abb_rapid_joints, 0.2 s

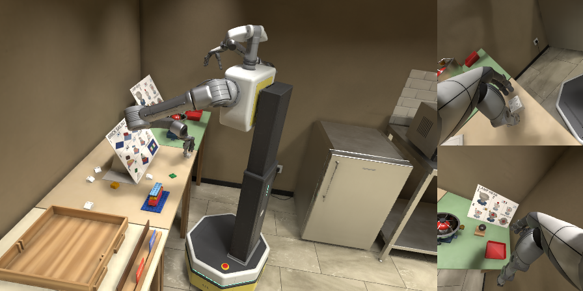R joints 14 79 17 131 76 -93 40, 505 -457 471, 0 0 -100, 100 0 0, 104, tips 9 -10 133, 25 112 135, 7 113 135, -11 113 131. L joints 57 41 -94 110 -133 31 -167, 362 7 36, 0 0 -100, -15 99 0, 53, tips 13 -17 134, 26 -85 136, 7 -86 136, -11 -44 72. Torso joints 829. Base. Camera -468 1309 951, 38 -79 -48, -87 -49 11
T_ROB_R: MoveAbsJ [14.0,78.5,16.7,131.0,75.6,-92.7,40.4], vmax, fine, tool0;
T_ROB_R: g_MoveTo 103.7;
T_ROB_R: Set_thumb [8.8,-10.0,133.1];
T_ROB_R: Set_index [24.9,112.2,134.9];
T_ROB_R: Set_middle [6.5,112.7,135.3];
T_ROB_R: Set_ring [-11.4,113.1,131.3];
T_ROB_L: MoveAbsJ [56.6,40.7,-93.6,109.7,-132.7,31.4,-166.9], vmax, fine, tool0;
T_ROB_L: g_MoveTo 52.6;
T_ROB_L: Set_thumb [13.0,-16.7,133.9];
T_ROB_L: Set_index [25.7,-85.5,135.6];
T_ROB_L: Set_middle [6.8,-85.6,135.5];
T_ROB_L: Set_ring [-10.7,-43.5,71.9];
Set_torso [828.9];
Set_base [0.0,0.0,0.0];

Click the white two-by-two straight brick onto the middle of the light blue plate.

T_ROB_R: MoveAbsJ [14.1,78.6,16.8,130.9,75.8,-92.7,40.4], vmax, fine, tool0;
T_ROB_L: MoveAbsJ [57.3,39.7,-96.0,108.2,-134.7,29.4,-164.6], vmax, fine, tool0;
T_ROB_L: g_MoveTo 34.2;
T_ROB_L: Set_thumb [15.0,-26.7,133.9];
T_ROB_L: Set_index [25.7,-74.5,135.6];
T_ROB_L: Set_middle [6.8,-74.6,135.5];
T_ROB_L: Set_ring [-10.6,-44.3,71.4];
Set_torso [827.8];
